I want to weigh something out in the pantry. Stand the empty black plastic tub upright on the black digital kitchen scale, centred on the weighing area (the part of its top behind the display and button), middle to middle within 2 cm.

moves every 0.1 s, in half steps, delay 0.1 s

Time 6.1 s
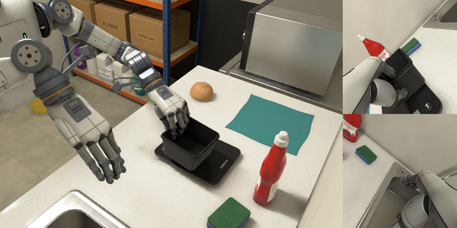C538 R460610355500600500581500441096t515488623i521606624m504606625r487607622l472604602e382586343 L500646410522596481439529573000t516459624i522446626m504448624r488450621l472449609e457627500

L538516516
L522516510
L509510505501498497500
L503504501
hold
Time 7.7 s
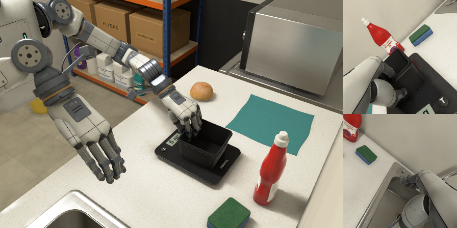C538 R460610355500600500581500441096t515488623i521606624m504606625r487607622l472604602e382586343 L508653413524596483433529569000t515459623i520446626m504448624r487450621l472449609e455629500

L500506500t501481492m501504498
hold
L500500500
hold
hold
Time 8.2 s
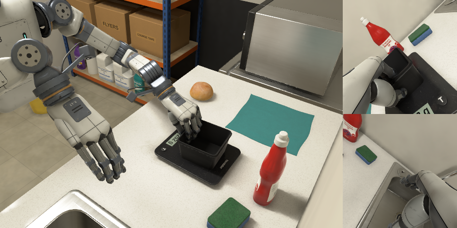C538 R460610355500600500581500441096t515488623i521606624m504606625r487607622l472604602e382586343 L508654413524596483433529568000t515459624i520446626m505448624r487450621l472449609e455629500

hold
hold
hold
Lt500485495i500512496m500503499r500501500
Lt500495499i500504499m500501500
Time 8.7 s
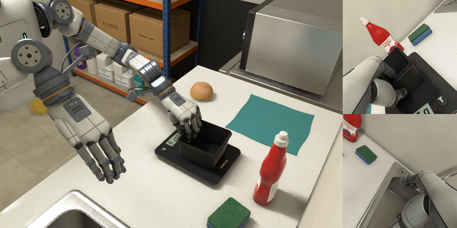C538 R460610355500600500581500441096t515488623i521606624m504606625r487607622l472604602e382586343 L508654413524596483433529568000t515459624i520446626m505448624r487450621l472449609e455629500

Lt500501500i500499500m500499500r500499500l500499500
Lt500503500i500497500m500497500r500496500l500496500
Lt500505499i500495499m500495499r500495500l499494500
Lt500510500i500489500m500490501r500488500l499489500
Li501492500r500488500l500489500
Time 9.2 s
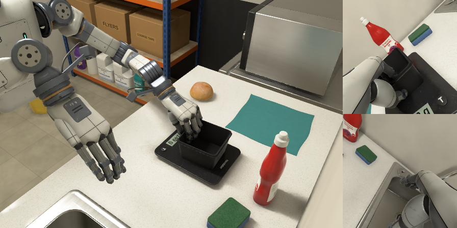C538 R460610355500600500581500441096t515488623i521606624m504606625r487607622l472604602e382586343 L508654413524596483433529569004t515462624i520443626m505445624r487447621l472446609e455629500

Lt500505501i501496500
Ll501495500
hold
L500496500t500505500i500496500m500495500r500495500l500494500
L500484500t500517500i500484500m500484500r500485500l499483501
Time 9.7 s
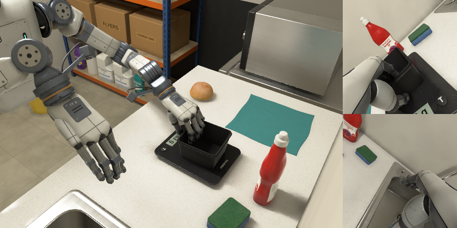C538 R460610355500600500581500441096t515488623i521606624m504606625r487607622l472604602e382586343 L508654413524596483433529568019t515470625i521435625m504436625r487435621l472434609e455629500

L500466500t500528500i500473500m500474500r500476501l500478500
L498448501t500533499i500466499m500468500r501472502l499474496
L499432503t500527498i500474498m500474500r500474500l501482495
L503420512m500483500r500483498l501488495
L508416527r500491498l501492496
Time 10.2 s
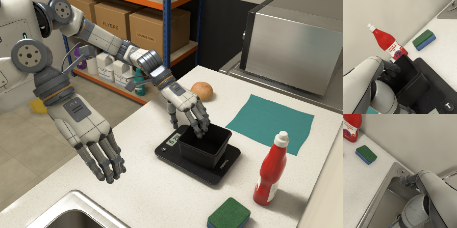C538 R460610355500600500581500441096t515488623i521606624m504606625r487607622l472604602e382586343 L508644413524596483433529568092t515506624i521398625m504401626r488402623l471403606e458626500

L515432554
L523454577498502501500
L525474581
L523484571
L518490555
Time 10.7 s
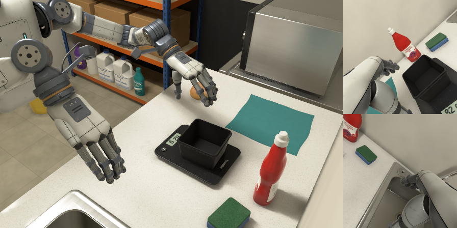C538 R460610355500600500581500441096t515488623i521606624m504606625r487607622l472604602e382586343 L513628429524596482433529569096t515512623i521394624m504394626r488394621l472396602e459616512

L513492540502500499500
L508496523
hold
hold
hold
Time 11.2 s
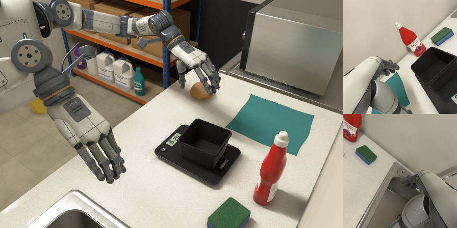C538 R460610355500600500581500441096t515488623i521606624m504606625r487607622l472604602e382586343 L516627439524596483433529569096t515512623i521394624m504394626r488393621l472395602e457611519

L500500500
hold
hold
hold
hold
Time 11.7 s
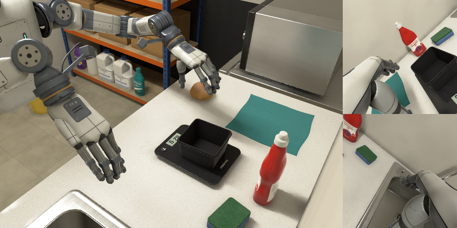C538 R460610355500600500581500441096t515488623i521606624m504606625r487607622l472604602e382586343 L516627439524596483433529569096t515512623i521394624m504394626r488393621l472395602e457611519

hold
hold
hold
hold
hold
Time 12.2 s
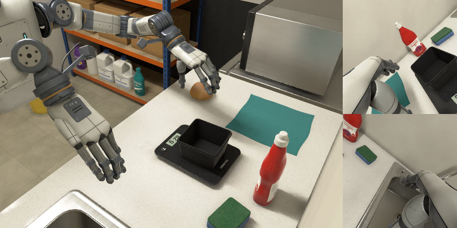C538 R460610355500600500581500441096t515488623i521606624m504606625r487607622l472604602e382586343 L516627439524596483433529569096t515512623i521394624m504394626r488393621l472395602e457611519

done
